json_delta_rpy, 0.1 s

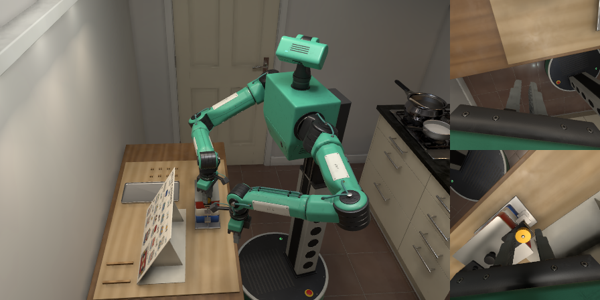R 485 112 201, 0 -1 -100, 65 76 0, 35. L 439 397 242, 0 0 -100, -55 -83 0, 14. Base. Camera 760 1292 1308, -23 -79 -57, -96 27 2

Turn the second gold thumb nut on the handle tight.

{"right": {"position": {"x": 0.5, "y": 0.4, "z": -0.6}, "rotation": {"roll": -0.1, "pitch": 0.1, "yaw": 11.6}}}
